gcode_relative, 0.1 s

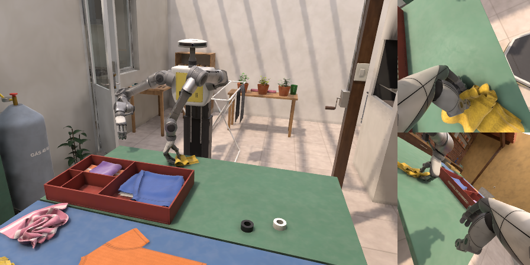R 538 -330 902, 22 14 -97, 82 52 26, 40, tips 14 23 134, 25 79 135, 7 79 136, -11 79 131. L 600 88 826, -20 57 -80, -27 75 60, 9, tips 17 -38 133, 24 -63 135, 6 -65 134, -11 -62 132. Base. Camera 2098 689 1595, -90 -28 -34, -30 95 2

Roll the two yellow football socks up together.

T1 G91 G1 X0.0 Y0.0 Z0.0 A0.0 B0.0 C0.0 S39.9
T2 G91 G1 X-0.1 Y0.6 Z-0.3 A0.6 B0.3 C0.0 S0.0
T2 M100 (thumb) -0.1 2.4 1.2
T2 M100 (index) 0.6 -1.3 0.7
T2 M100 (middle) 0.3 0.6 1.5
T2 M100 (ring) 0.0 1.1 -0.8
